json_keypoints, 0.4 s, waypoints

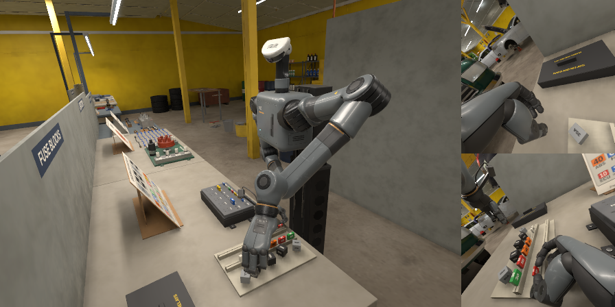R 226 325 38, -15 88 -44, 98 9 -15, 5, tips 17 29 108, 25 59 109, 6 44 68, -13 42 60. L 414 548 122, 1 0 -100, -64 -77 0, 20, tips 16 -28 124, 25 -65 125, 6 -65 125, -13 -41 67. Base. Camera 587 1027 626, -24 -91 -33, -96 28 -6
{"right": {"points": [244.2, 218.9, 91.1, 213.4, 323.8, 40.1, 238.3, 326.2, 36.3], "thumb": [16.5, 29.4, 107.7], "index": [25.0, 58.6, 109.1], "middle": [5.6, 43.8, 67.7], "ring": [-13.4, 41.8, 60.0]}, "left": {"points": [413.2, 548.1, 242.2, 401.1, 532.3, 122.2, 426.8, 563.0, 122.2], "thumb": [16.5, -28.4, 123.5], "index": [25.1, -65.0, 124.6], "middle": [5.6, -65.0, 124.8], "ring": [-13.1, -40.6, 66.6]}, "base": [0.0, 0.0, 0.000]}

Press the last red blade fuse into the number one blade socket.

{"right": {"points": [244.8, 219.2, 88.1, 215.5, 324.3, 36.9, 237.4, 326.3, 33.5], "thumb": [17.2, 31.9, 106.7], "index": [25.0, 56.0, 108.0], "middle": [5.6, 43.9, 67.1], "ring": [-13.6, 41.9, 60.0]}, "left": {"points": [413.4, 548.0, 242.2, 401.3, 532.2, 122.2, 427.0, 563.0, 122.2], "thumb": [16.6, -28.5, 123.6], "index": [25.4, -65.7, 125.3], "middle": [5.6, -65.4, 125.4], "ring": [-13.2, -40.7, 66.8]}}
